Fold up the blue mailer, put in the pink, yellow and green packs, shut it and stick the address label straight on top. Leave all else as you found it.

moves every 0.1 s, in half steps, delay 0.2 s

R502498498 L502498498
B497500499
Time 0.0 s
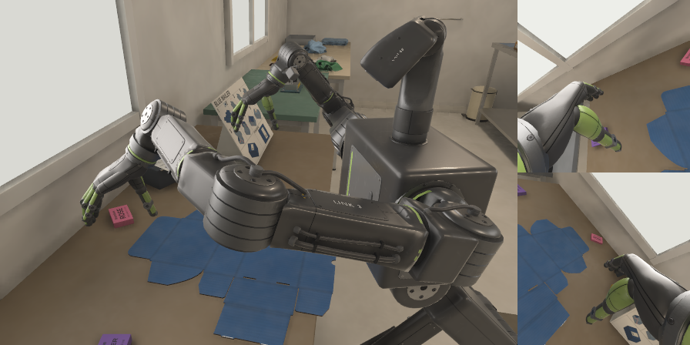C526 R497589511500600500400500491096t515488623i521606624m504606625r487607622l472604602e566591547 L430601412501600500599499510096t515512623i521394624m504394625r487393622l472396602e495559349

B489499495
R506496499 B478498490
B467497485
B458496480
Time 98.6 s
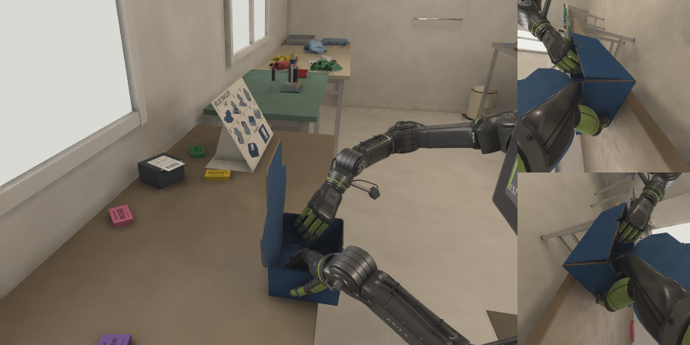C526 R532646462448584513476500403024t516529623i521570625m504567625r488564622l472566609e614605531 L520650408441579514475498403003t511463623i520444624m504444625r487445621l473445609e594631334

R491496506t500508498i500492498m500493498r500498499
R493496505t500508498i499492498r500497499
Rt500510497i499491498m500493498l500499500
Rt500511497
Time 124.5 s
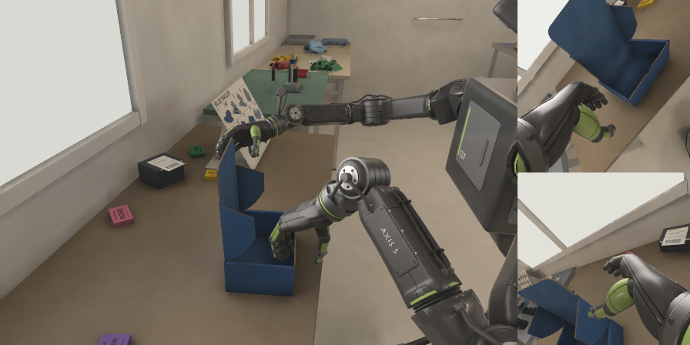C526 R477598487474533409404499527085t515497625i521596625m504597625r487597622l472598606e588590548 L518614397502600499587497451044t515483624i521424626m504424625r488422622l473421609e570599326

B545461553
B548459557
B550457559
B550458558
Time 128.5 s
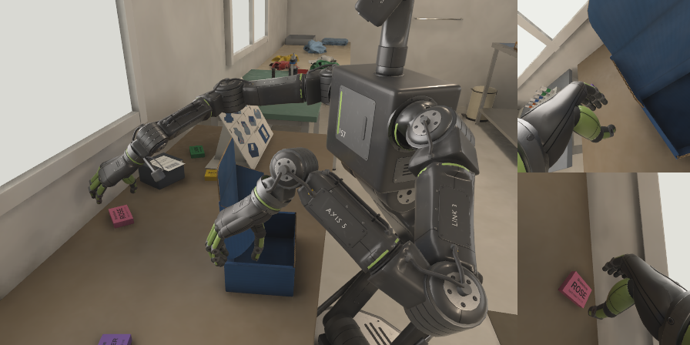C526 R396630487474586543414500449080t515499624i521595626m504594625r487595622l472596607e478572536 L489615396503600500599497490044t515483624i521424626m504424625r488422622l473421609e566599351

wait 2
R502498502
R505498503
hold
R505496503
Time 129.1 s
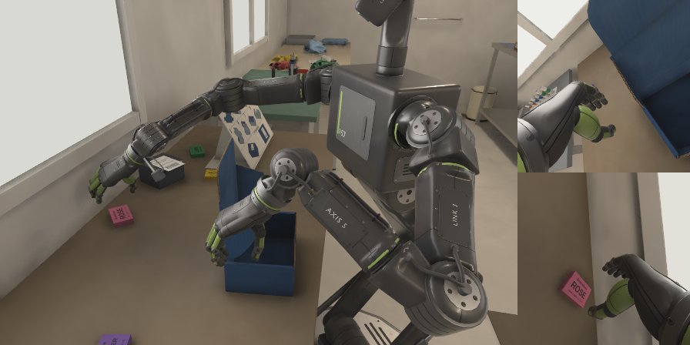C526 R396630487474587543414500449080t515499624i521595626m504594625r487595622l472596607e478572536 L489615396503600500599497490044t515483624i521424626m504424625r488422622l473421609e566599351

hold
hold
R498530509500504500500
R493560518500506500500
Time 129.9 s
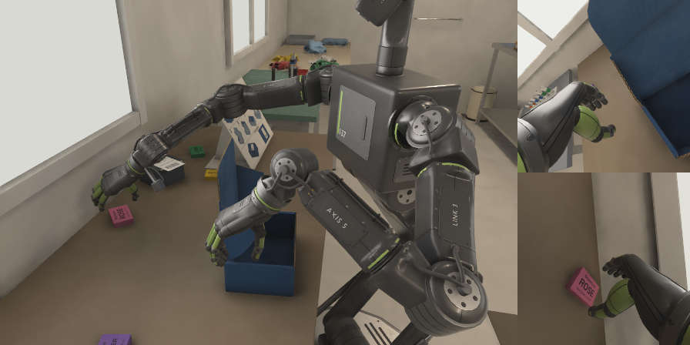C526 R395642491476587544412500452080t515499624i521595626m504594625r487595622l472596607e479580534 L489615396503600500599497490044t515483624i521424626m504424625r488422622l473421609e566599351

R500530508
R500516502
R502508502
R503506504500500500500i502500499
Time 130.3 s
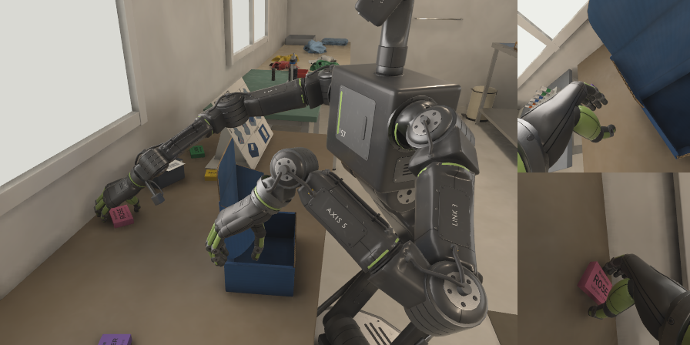C526 R393650493476587544412500453080t515499624i519594626m504594625r487595622l472596607e480583532 L490614396503600500599497490044t515483624i521424626m504424625r488422622l473421609e566599351

hold
hold
R502498502t500507500i502493500m500494500r500494500l500495502
R504492501t500513500i501486500m500488500r500488500l500489502
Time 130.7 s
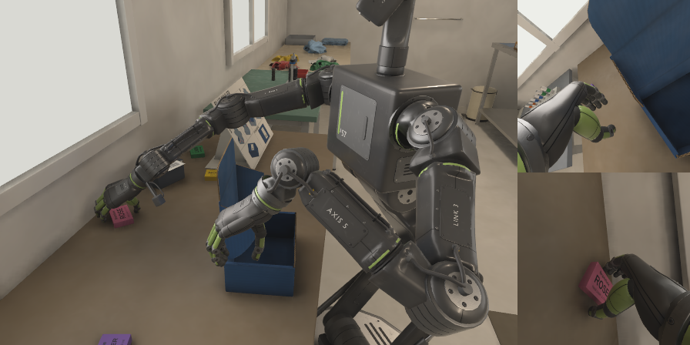C526 R393651493476587544412499453080t515499624i520594625m504594625r487595622l472596607e480584532 L490615396503600500599497490044t515483624i521424626m504424625r488422622l473421609e566599352

R504492501t500513500i501485501m500488500r500488500l500489502
Rt500512500i500486500m500488500r500488500l500487500
R502494502t500510500i500495500m500489500r500489500l500495500
Rt500498500i500501500m500499500r500495500l500495500
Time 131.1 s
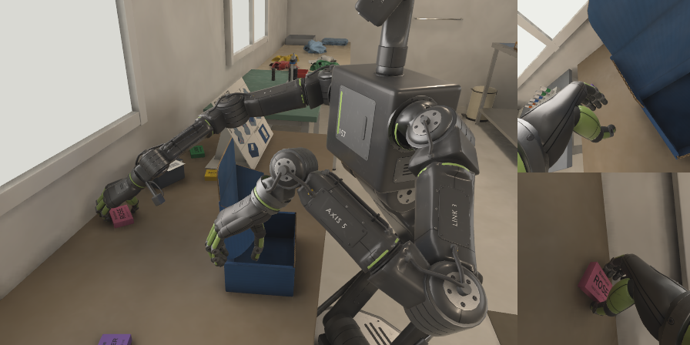C526 R393650493476587544412500453055t515512624i521581625m504582625r487583622l473584609e480583533 L489615396503600500599497490044t515483624i521424626m504424625r488422622l473421609e566599351

Rt500505500i500498500r500498500
Rt500511499i500495500m500500499
Rt500515498i500492499m500497499
hold
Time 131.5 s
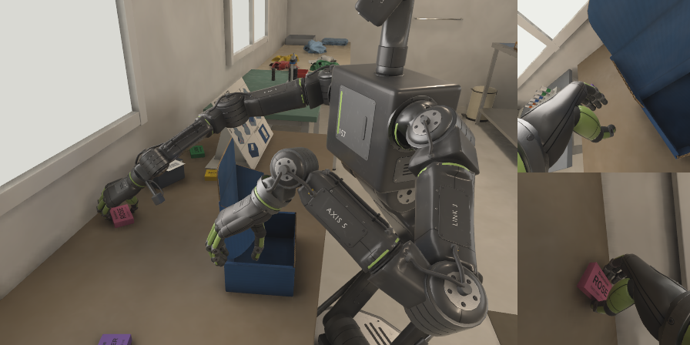C526 R394650493477587544412500453053t515512625i521580625m504580625r487576622l473577609e480583533 L489615396503600500599497490044t515483624i521424626m504424625r488422622l473421609e566599351

Rt501514498i500489499m500493499r500497500l500498500
R502496502
R502488502l500498500e498488500
R502476502
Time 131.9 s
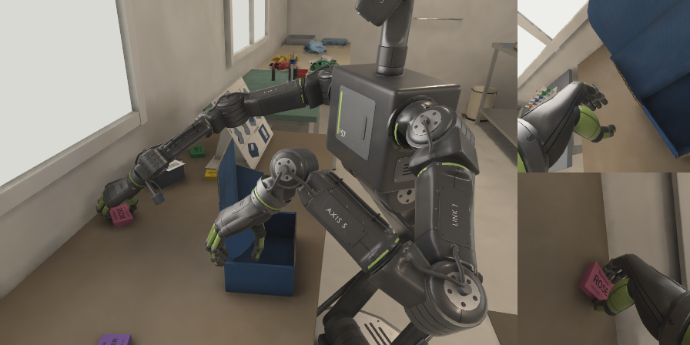C526 R394650493477587544412500453050t515514624i521579625m504580625r487573622l473576609e480583533 L489615396503600500599497490044t515483624i521424626m504424625r488422622l473421609e566599351

R505456495
R510440488
R511428482
R511430482
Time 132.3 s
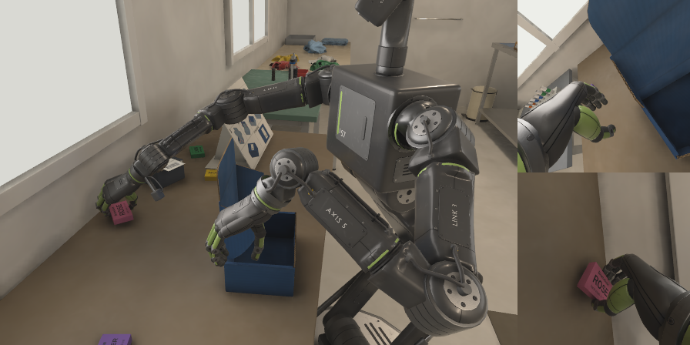C526 R394643492476587544412500453050t515514624i521579626m504579625r487573622l473575609e479578535 L489615396503600500599497490044t515483624i521424626m504424625r488422622l473421609e566599351

R508456488
R506484497
hold
hold
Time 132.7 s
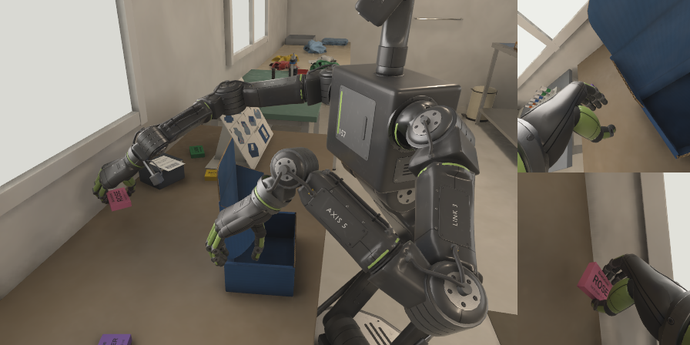C526 R396632489476587544412500453050t515514624i521579626m504579625r487573622l473575609e478574536 L490615396503600500599497490044t515483624i521424626m504424625r488422622l473421609e566599351

hold
hold
B497502497
B490508490
B479516479
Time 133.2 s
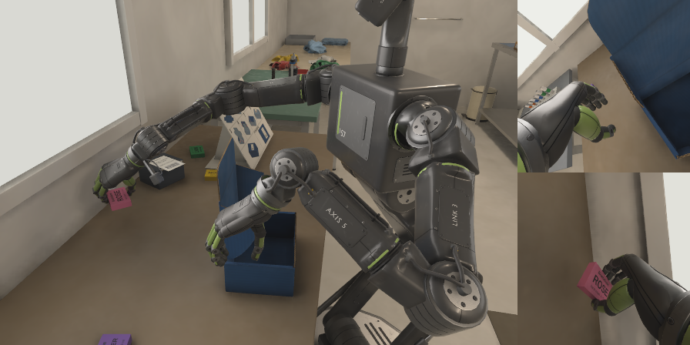C526 R396633490477587544411500454050t515514624i521579626m504579625r487573622l473575609e479574536 L489615397503600500599497489044t515483624i521424626m504424625r488422622l473421609e566599351

B469524469
B461530461
B454535455
B451538451
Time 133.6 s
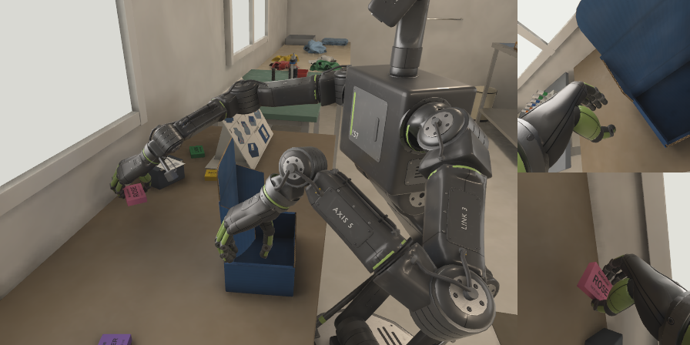C526 R416632502481587546407500463050t515514624i521579626m504579625r487573622l473575609e499574539 L499614400503600499598497479044t515483624i521424626m504424625r488422622l473421609e571598347

B452538451
B454537453
B459532458
B466527465
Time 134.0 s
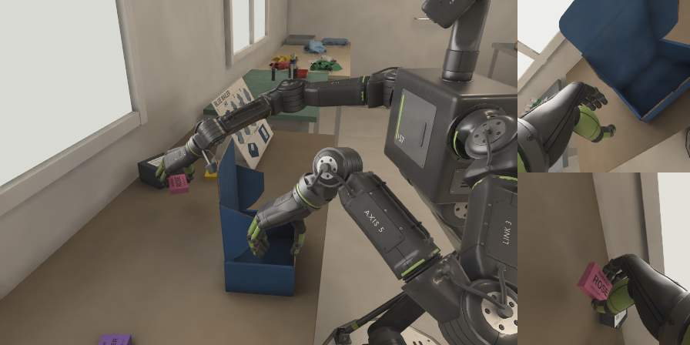C526 R443632513487587548403500475050t515514624i521579626m504579625r487573622l473575609e533574539 L512614401503600499594497467044t515483624i521424626m504424625r488422622l473421609e576599340

B475519474
B485511485
hold
hold
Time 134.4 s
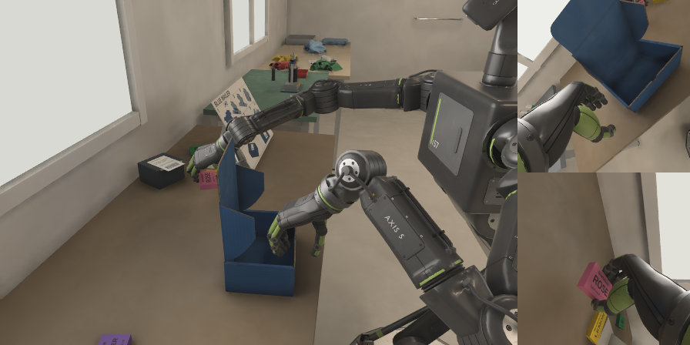C526 R460632518491586549401500483050t515514624i521579626m504579625r487573622l473575609e552574537 L520614401503600499591497459044t515483624i521424626m504424625r488422622l473421609e578599335

hold
hold
hold
hold
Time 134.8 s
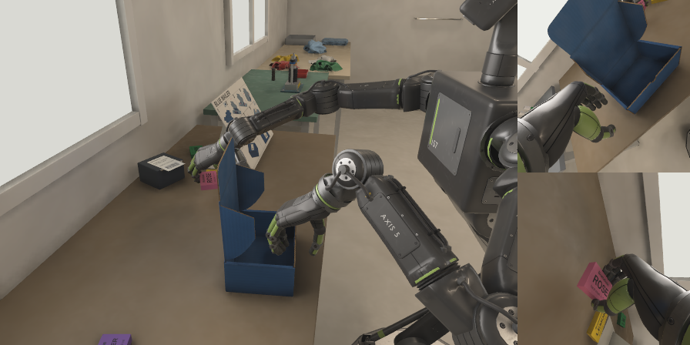C526 R458633519492587549401500483050t515514624i521579626m504579625r487573622l473575609e552574537 L519615402503600499591497459044t515483624i521424626m504424625r488422622l473421609e578599335

hold
hold
hold
hold
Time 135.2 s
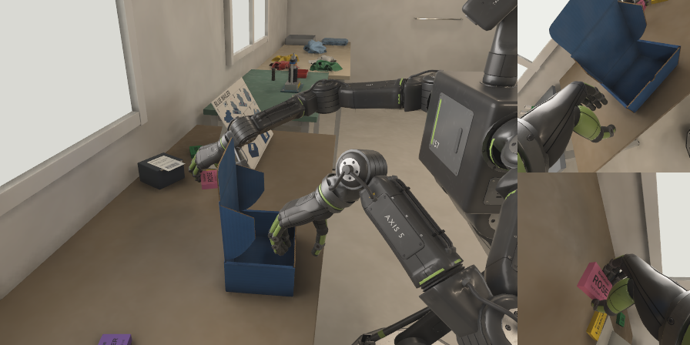C526 R459632519491587549401500483050t515514624i521579626m504579625r487573622l473575609e552574537 L520615402503600499591497459044t515483624i521424626m504424625r488422622l473421609e579599335

R544490475500484500500
R586484449500470500500
R603482440500464500500
R606484437500462500500e537488554
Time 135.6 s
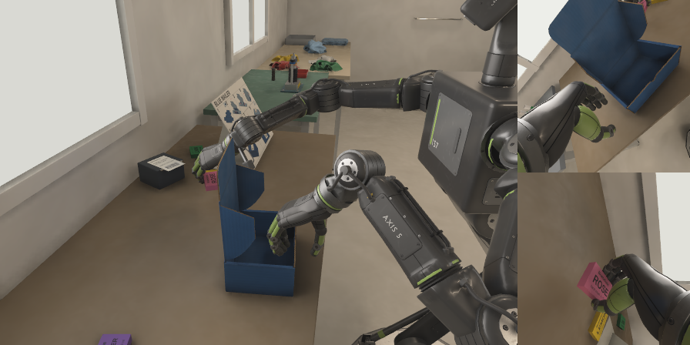C526 R467631514486586548404500472050t515514624i521579626m504579625r487573622l473575609e556573545 L519615402503600499591497459044t515483624i521424626m504424625r488422622l473421609e579599335

R606484437500460500500e536488548
R602484438500460498500e532488541
R602484436500460498500e526494530
R601482432498460498500e521492523
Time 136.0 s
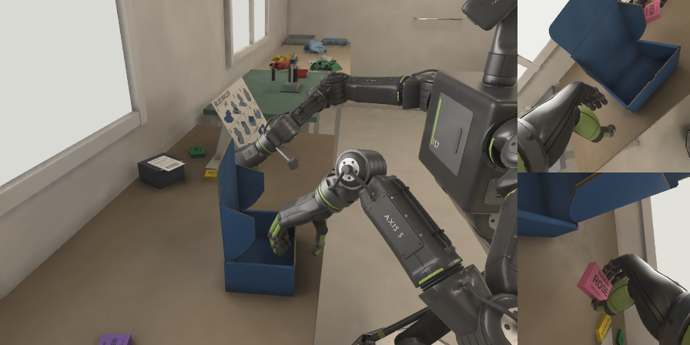C526 R489628500472586542416500446050t515514624i521579626m504579625r487573622l473575609e564571555 L520615402503600499591497459044t515483624i521424626m504424625r488422622l473421609e579599335

R598484427500458498500
R591484422500456498500
R577486410500454498500
R563486401500454500500
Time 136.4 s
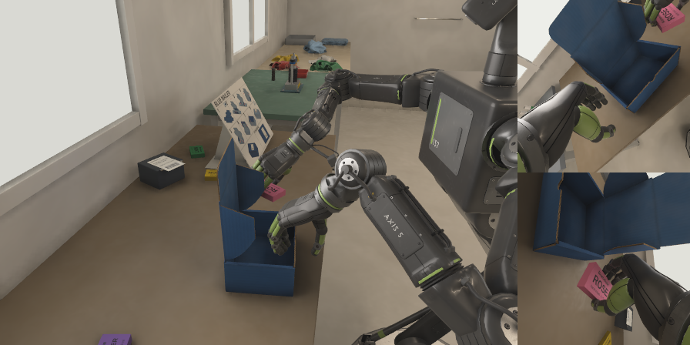C526 R508625484461586532437500423050t515514624i521579626m504579625r487573622l473575609e567570558 L520614402503600499591497459044t515483624i521424626m504424625r488422622l473421609e579599335

R547488395500452500500e462490458
R537490393498452500500e458488449
R526492401498458498500e460490449
R517496415500464498500e464492448
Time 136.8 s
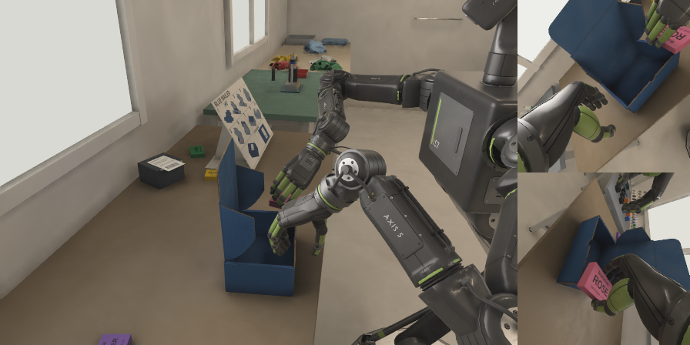C526 R519623458452586514471500404050t515514624i521579626m504579625r487573622l473575609e559569550 L519615402503600499591497459044t515483624i521424626m504424625r488422622l473421609e578599335

R487500433500472500500e468488451
R459506445498482500500
R440516462498492500500
R433526478
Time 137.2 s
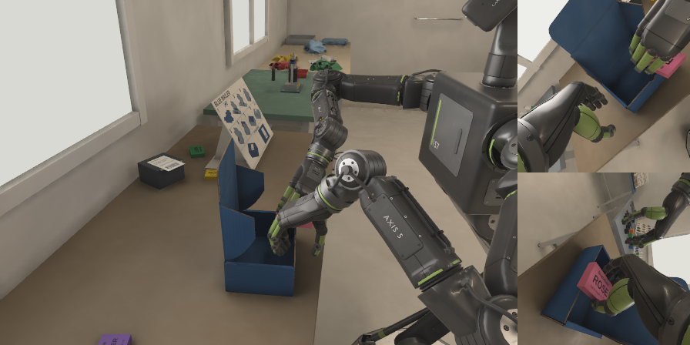C526 R516624444451587506488501401050t515514624i521579626m504579625r487573622l473575609e552567539 L520615402503600499591497459044t515483624i521424626m504424625r488422622l473421609e578599335

R447548490
R465566496
R482576499
R488576502
